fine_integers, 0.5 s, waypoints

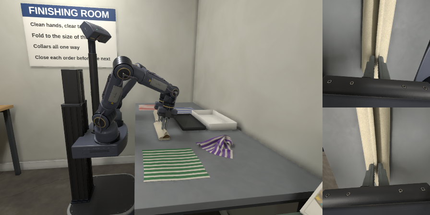R 410 -238 52, -18 0 -98, 98 1 -18, 8. L 409 -78 52, -18 0 -98, -98 -1 18, 8. Base. Camera 246 -1209 401, 14 96 -22, 99 -14 1
40961,-23836,5193,-21210,-21330,1956,756,40872,-7812,5188,21332,-21205,-1895,755,0,0,0

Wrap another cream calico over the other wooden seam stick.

42038,-23802,5201,-21091,-21214,2153,805,42022,-7818,5232,21211,-21083,-2152,758,4,5,0
